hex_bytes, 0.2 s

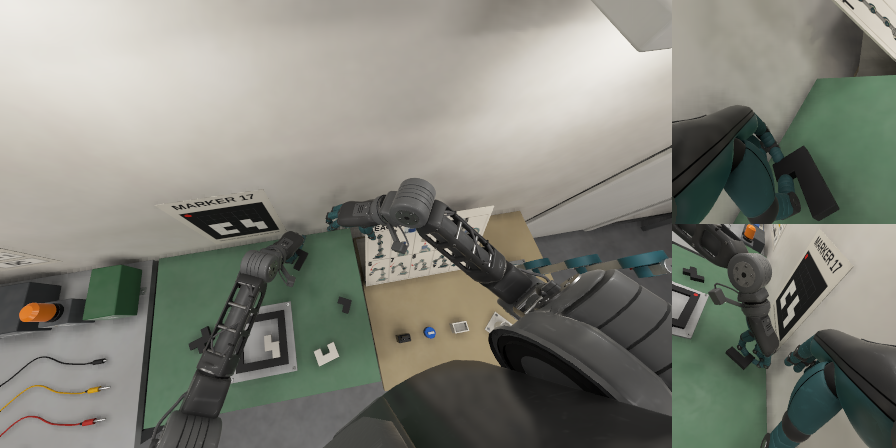R 41 613 217, 0 100 0, -96 0 26, 96, tips 15 -12 123, 21 106 124, 4 106 125, -13 107 122. L -130 803 211, 0 100 0, -44 0 -90, 8, tips 18 -30 106, 18 -63 108, 6 -44 67, -10 -41 59. Base. Head -34 69. Camera 840, 0 93 36, 100 0 0

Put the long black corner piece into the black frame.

8008008008008008000008008008008008008008008008008008008007FF7FF7EE800800800FFF8008008008008008008008007F4800800800800800800800800
